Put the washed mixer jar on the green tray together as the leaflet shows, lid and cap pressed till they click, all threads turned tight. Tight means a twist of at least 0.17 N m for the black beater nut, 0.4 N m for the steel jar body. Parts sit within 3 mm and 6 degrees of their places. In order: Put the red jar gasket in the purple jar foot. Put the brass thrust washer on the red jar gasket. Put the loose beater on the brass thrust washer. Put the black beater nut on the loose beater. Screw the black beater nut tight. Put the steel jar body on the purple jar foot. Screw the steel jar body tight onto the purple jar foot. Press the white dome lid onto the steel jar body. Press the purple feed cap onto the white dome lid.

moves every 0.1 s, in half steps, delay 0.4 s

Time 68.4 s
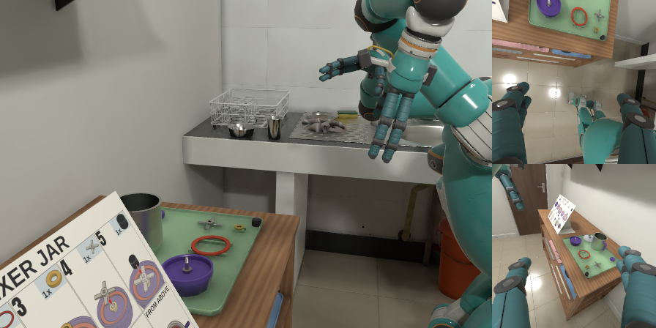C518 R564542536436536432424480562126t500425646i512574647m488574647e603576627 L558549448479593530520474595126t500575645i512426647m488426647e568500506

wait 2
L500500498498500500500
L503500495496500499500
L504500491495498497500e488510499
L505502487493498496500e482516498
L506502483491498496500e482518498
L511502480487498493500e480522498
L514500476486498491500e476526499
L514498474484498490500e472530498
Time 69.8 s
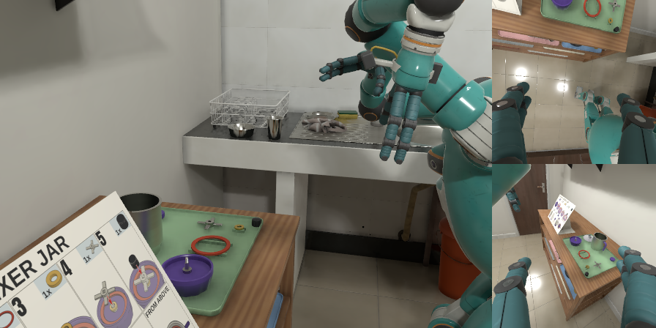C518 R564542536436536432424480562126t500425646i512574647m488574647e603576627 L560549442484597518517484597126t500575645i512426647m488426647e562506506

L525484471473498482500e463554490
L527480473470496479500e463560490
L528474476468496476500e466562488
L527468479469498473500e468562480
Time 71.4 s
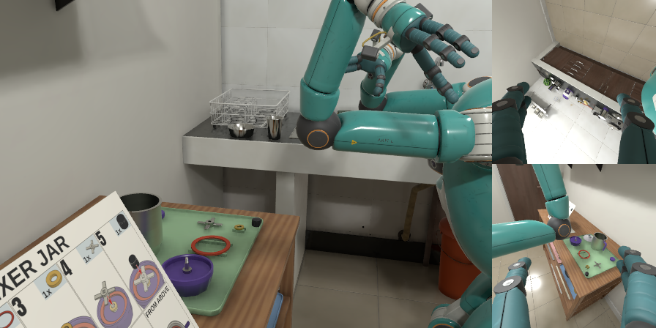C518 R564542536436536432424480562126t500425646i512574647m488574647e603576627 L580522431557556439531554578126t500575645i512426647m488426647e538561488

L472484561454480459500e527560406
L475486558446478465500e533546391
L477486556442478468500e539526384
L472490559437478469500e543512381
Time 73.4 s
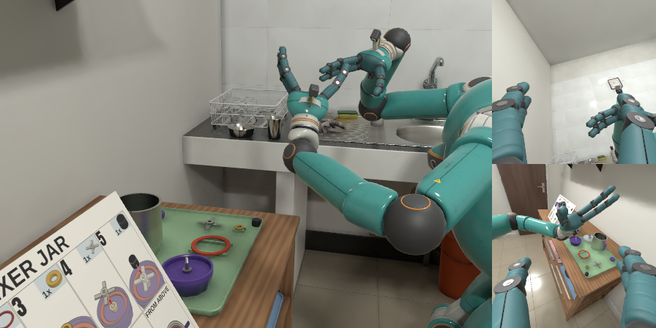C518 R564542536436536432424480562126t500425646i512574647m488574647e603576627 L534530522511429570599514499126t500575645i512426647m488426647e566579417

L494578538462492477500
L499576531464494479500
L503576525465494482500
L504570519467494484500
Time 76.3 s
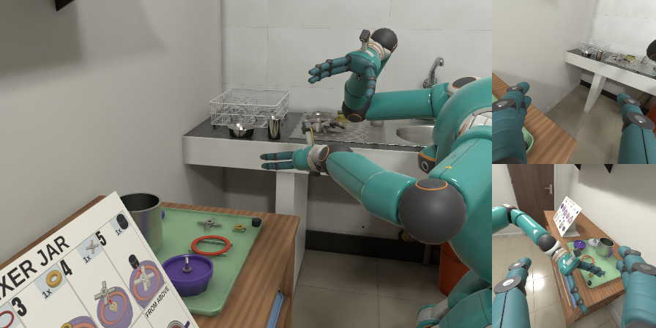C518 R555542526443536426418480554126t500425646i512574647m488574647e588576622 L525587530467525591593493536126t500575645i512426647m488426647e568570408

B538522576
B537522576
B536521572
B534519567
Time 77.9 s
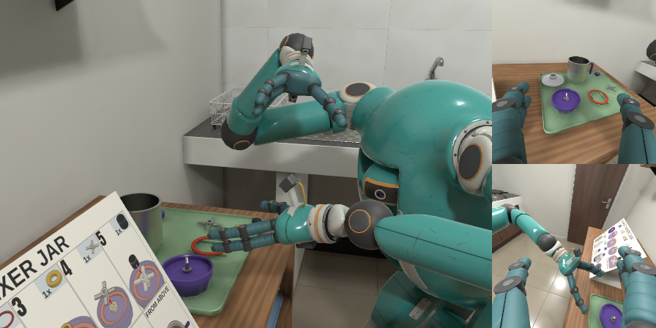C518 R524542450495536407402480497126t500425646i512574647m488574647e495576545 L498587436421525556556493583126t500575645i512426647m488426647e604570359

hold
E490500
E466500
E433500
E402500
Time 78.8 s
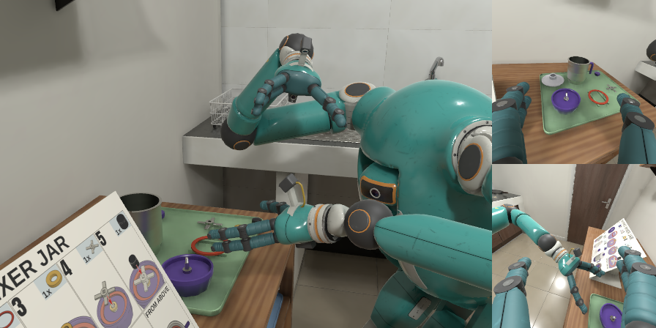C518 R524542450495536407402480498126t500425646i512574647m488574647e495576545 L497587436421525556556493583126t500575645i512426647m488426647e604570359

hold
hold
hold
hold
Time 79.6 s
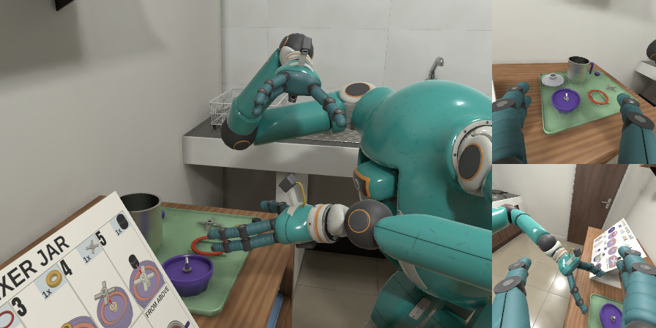C518 R524542450495536407402480498126t500425646i512574647m488574647e495576545 L497587436421525556556493583126t500575645i512426647m488426647e604570359

R479540495470500524500t500512500i500488500m500488500 L473534506
R475544502465502533500t500511500i500489500m500489500 L460550512t500495500i500505500m500505500
R480534511464504539500t500509499i500490499m500490499 L453558515t500499500i500501500m500501500
R483530520467506546500t500507500i500489500m500489500 L455560518t500493503i500506502m500506502
R484528526470506552500t500506500i500489500m500489500 L459556518t500498500i500501500m500501500
R483528530475506557500t500506500i500488500m500488500 L471542516t500494501i500505501m500505501
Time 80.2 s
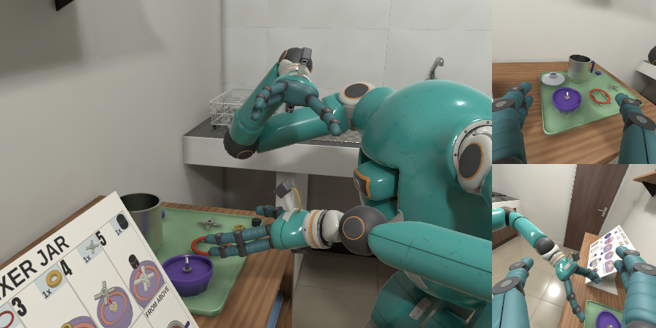C518 R521547449491521403405468501114t500434646i512565647m488565647e499592551 L493592437421525556556493583123t500571646i512431647m488431647e599578360

R485532530479506562500t500506500i500489500m500489500 L482528511t500487502i500510502m500510502
R487538530484502568500t500507500i500489500m500489500 L489516506t500502499i500498499m500498499
R488542528489498571500t500508500i500488500m500488500 L495508503
R486550528495494572500t500509500i500488500m500488500 Li500494498m500494498
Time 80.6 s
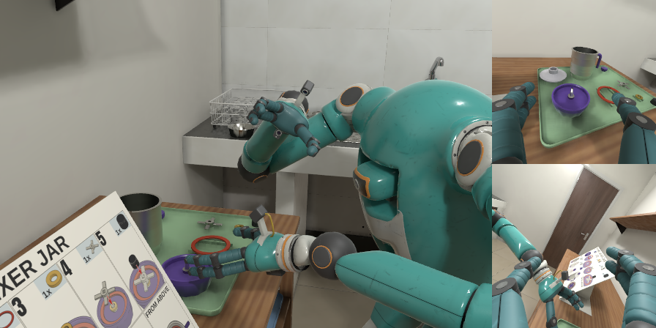C518 R517552453485496401420442515095t500441646i512554647m488554647e507606562 L485604440421526556556493583115t500566647i512434648m488434648e592589364

R484554526501490573500t500509500i500488500m500488500
R481556530505484574500t500509500i500488500m500488500
R477554533510478570500t500509500i500488500m500488500e474378555
R470552538514472567500t500511500i500487500m500487500e473376534
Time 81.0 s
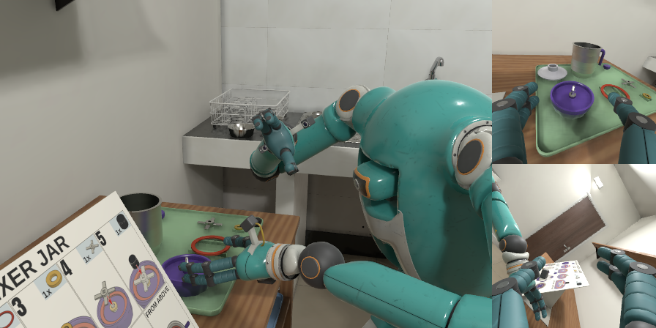C518 R514560460490477403457413525075t500449646i512541647m488541647e515610582 L482608442421526556556493583111t500564647i512436648m488436648e589593366

R469550542519468562500t500512500i500494500m500494500
R467544544526466556500t500512500i500494500m500494500
R469538544532464553500t500513500
R471536542540464546500t500503499i500496499m500496499
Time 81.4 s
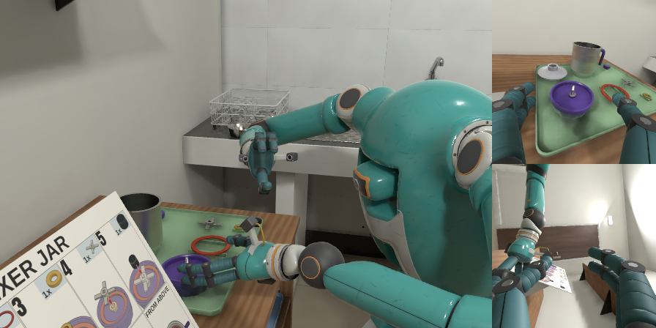C518 R510572466513480403507402521051t500460646i512527647m488527647e511589598 L482608442421526556556493583117t500568646i512433647m488433647e590593366

R476538537546466541500t500512496i500489497m500489497
R481540530555468539500t500504499i500499499m500499499
R486546524561470539500t500512497i500493498m500493498
R487550518565474540500t500499502i500504502m500504502
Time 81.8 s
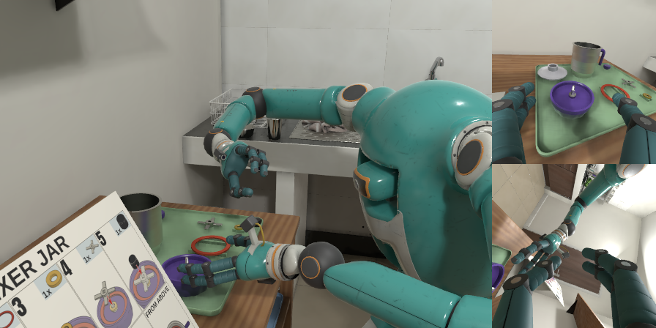C518 R504583476540510409545412510029t500474646i512519647m488519647e506565599 L482608442421526555556493583118t500568646i512433647m488433647e590593366

R486552514568480545500t500502500i500499500m500499500
R482550509567484551500t500497502i500505501m500505501
R479546505562486556500
R476536500556488559500e501430399
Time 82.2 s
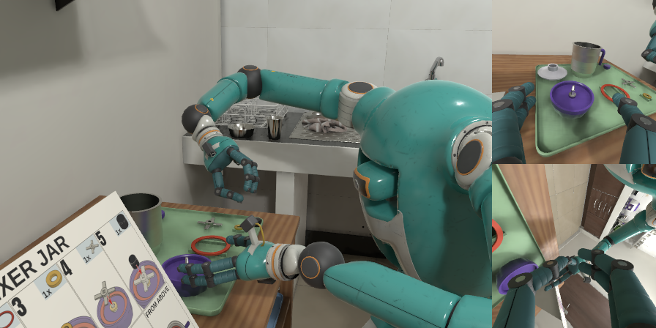C518 R500594484550556434570429493015t500482644i512514645m488514645e502549590 L482608442421526555556493583118t500568646i512433647m488433647e590593366

R476530496546490559500
R486532496527494538500
R496536499
R500528502
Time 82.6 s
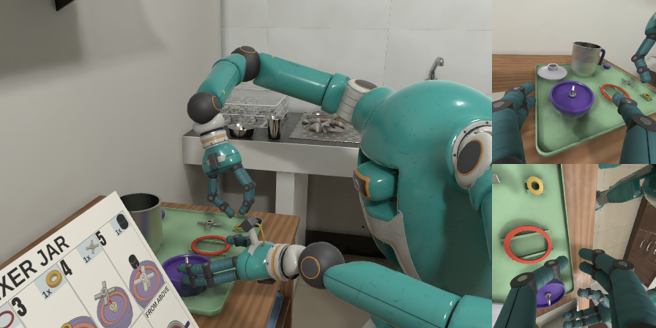C518 R494607488522596483594474476018t500482645i512517646m488517646e499530566 L482608442421526555556493583118t500568646i512433647m488433647e590593366

R500516500 L498500500
hold
hold
R500500500
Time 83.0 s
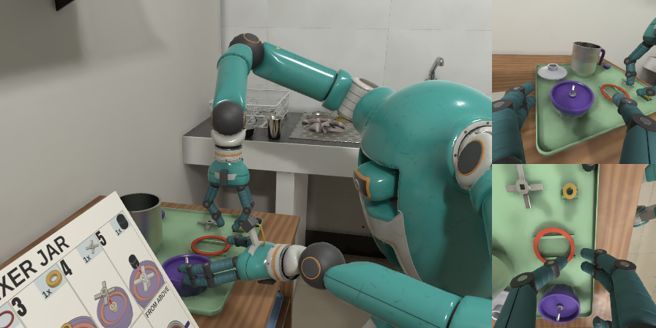C518 R491613488500600500597500477019t500481645i512518646m488518646e499527557 L482608442421526555556493583118t500568646i512433647m488433647e590593366

hold
hold
L484514512
L468530524
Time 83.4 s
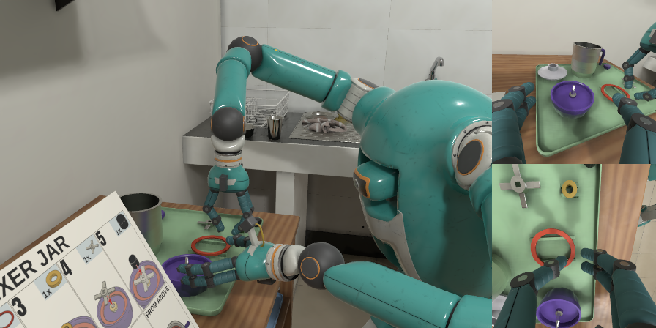C518 R491616488500600500597500477019t500481645i512518646m488518646e499528557 L482608442421526556556493583118t500568646i512433647m488433647e590593366

L457542532
L457546532
L466542525
L478534515
L489518506
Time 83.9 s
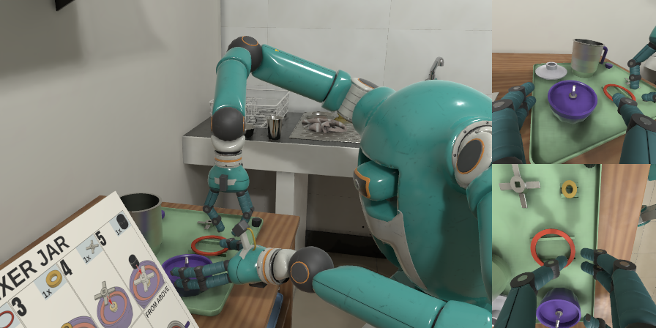C518 R491616488500600500597500477019t500481645i512518646m488518646e499528557 L477612445421526556556493583118t500568646i512433647m488433647e586597369

L498506502
hold
hold
R500526500 Lt500495500i500504500m500504500
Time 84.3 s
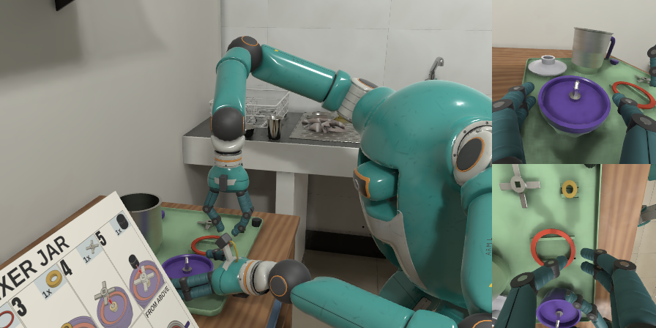C518 R491616488500600500597500477019t500481645i512518646m488518646e499528557 L470621450421526556556493583118t500568646i512433647m488433647e579605375

R498550500 Lt500488500i500512500m500512500
R500554500 Lt500488500
R500542500 Lt500491500i500511500m500511500
R500524500 Lt500503500i500499500m500499500
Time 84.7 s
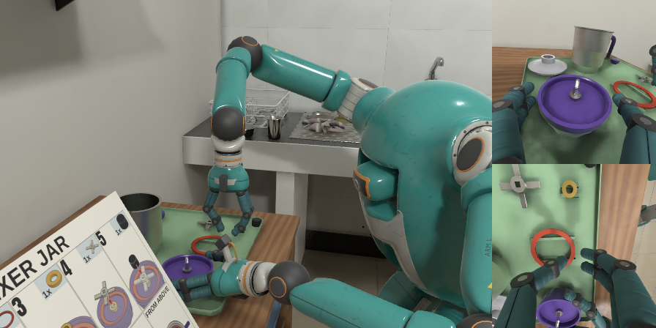C518 R491616488500600500597500477019t500481645i512518646m488518646e499528557 L470621450421526555556493583117t500568646i512433647m488433647e579605375

R500508500 Lt500494502i500507501m500505501
Lt500482503i500514502m500512502
Lt500476501i500519501m500518501
Rt500504500i500497500m500497500 Lt500478501i500518501
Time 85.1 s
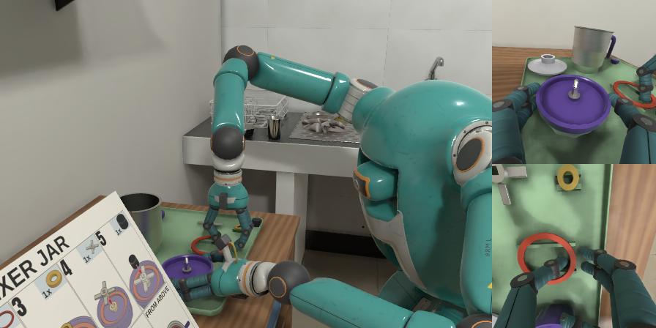C518 R491626488500600500597500477019t500481645i512518646m488518646e497534555 L470621450421526555556493583098t500559646i512443646m488444647e579605375

Rt500505500i500496500m500496500 Lt500474499i500523500m500521500
Rt500505500
Rt500505500i500496500m500496500
Rt500505500i500496500m500496500
Rt500505500i500496500m500496500
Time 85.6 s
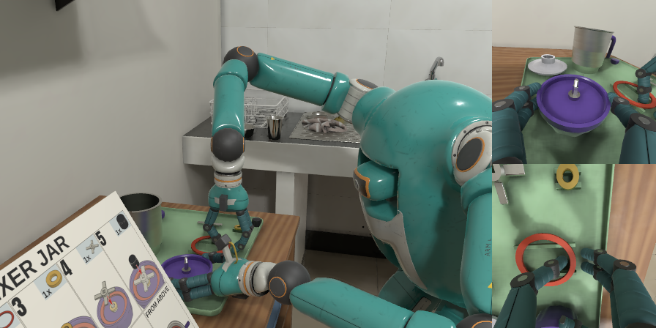C518 R491627488500600500597500477017t500483645i512517646m488517646e496534555 L470621450421526555556493583096t500558647i512444647m488445647e579605375

Rt500505500i500496500m500496500
Rt500500499i500495500m500501500
Rt500503498i500498499m500498499
Rt500506497i500496498m500496498
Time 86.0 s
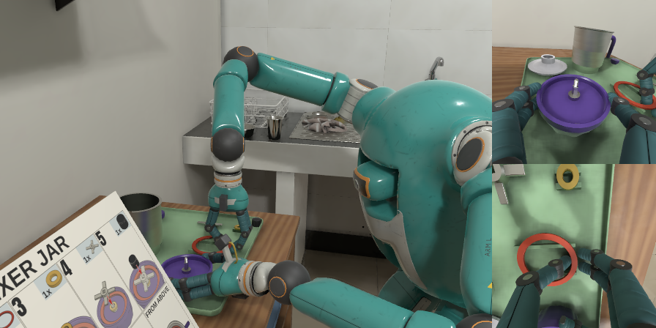C518 R491627488500600500597500477006t500489646i512512646m488512646e496534555 L470621450421526555556493583096t500557646i512444647m488445647e579605375

Rt500510496i500496497m500493497
Ri500495498
Rt500508497m500494498
Ri500494498
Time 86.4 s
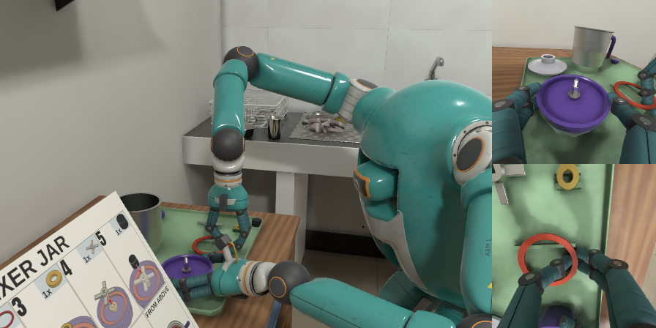C518 R491627488500600500597500477005t500489646i512510647m488512647e496534555 L470621450421526555556493583096t500557646i512444647m488445647e579605375

hold
R500496500502496500500
R497478495502484500500 L500502500
R493458493502468502500 L500504500
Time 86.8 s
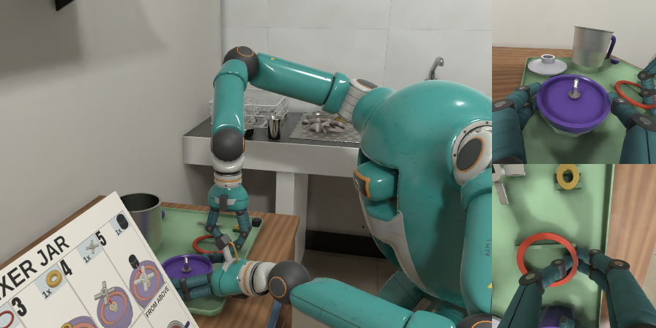C518 R491627488500600500597500477003t500491645i512511646m488511646e496534555 L470621450421526555556493583096t500557646i512444647m488445647e579605375

R491450491504450503500
R492454489506434503500e508478489
R490460486508428503500
R486460484508426503500
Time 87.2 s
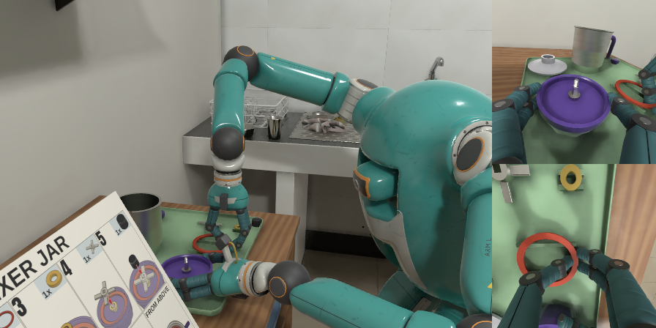C518 R490624488500600501599500486003t500491645i512511646m488511646e497533555 L470621450421526555556493583096t500557646i512444647m488445647e579605376

R481466479508426501500
R478472474508426501500
R476480472510426501500
R472486470510426501500
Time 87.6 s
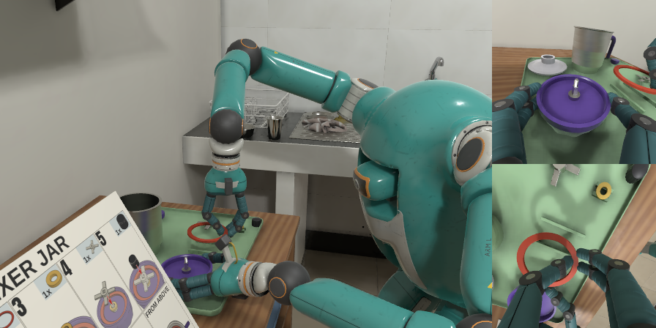C518 R488615486497600504596502528003t500491645i512511646m488511646e498530553 L470621450421526555556493583096t500557646i512444647m488446647e579605376

R471490467510426500500
R471494467510428498500
R469498465512426498500e505512456
R469502467512426498500e505514454
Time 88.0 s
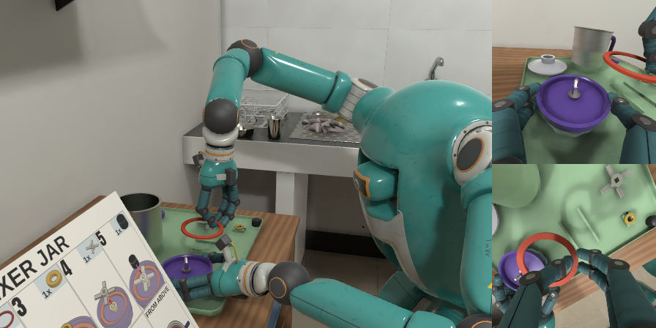C518 R484608481493600507567499575003t500491645i512511646m488511646e498530548 L470621450421526555556493583096t500557646i512444647m488446647e579605376

R471500465512426498500e505518454
R471502467513428496500e507518455
R471500467515428496500
R471502467515430496500
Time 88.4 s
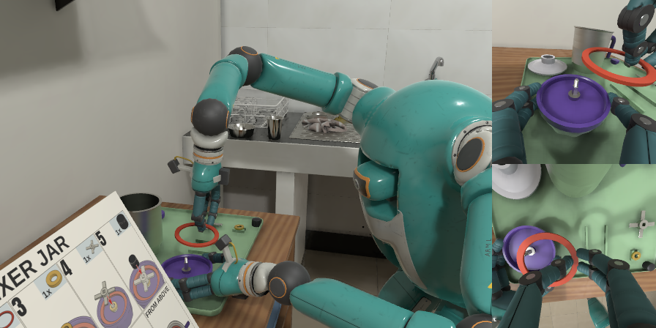C518 R477607473490599511517491598003t500491645i512511646m488511646e498534539 L470621450421526555556493583096t500557646i512444647m488446647e579605376

R476508472513440496500
R481512481509456495500
R488510488507472497500
R493504493502486500500
